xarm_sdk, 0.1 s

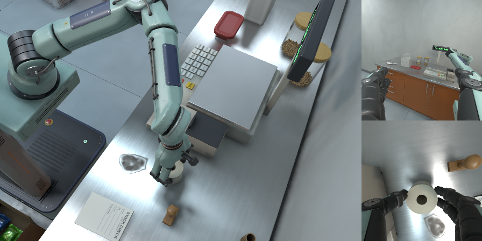R 2 -772 67, 0 -10 -100, -97 23 -3, 62, tips 0 -43 176, 15 39 178, -15 44 178. L 411 114 423, 31 -95 -9, -93 -32 18, 152, tips 0 92 177, 15 -91 178, -15 -91 178. Camera -334 -889 948, 49 17 -85, 45 -89 8
right.set_servo_cartesian([2.2, -772.3, 66.8, -178.5, -5.3, -103.7])
right.set_gripper_position(345)
right.move_thumb(0.0, -43.1, 176.2)
right.move_index(15.2, 38.9, 177.6)
right.move_middle(-15.2, 43.8, 178.2)
left.set_servo_cartesian([410.8, 113.7, 423.4, 116.1, -78.4, -7.7])
left.set_gripper_position(850)
left.move_thumb(0.0, 92.0, 176.6)
left.move_index(15.2, -90.6, 178.0)
left.move_middle(-15.2, -90.6, 178.0)

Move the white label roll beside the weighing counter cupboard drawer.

right.set_servo_cartesian([1.5, -771.1, 61.0, -178.7, -5.0, -103.8])
right.set_gripper_position(262)
right.move_thumb(0.0, -33.1, 174.2)
right.move_index(15.2, 31.9, 176.1)
right.move_middle(-15.2, 33.8, 176.7)
left.set_servo_cartesian([410.5, 114.0, 423.6, 116.0, -78.5, -7.6])
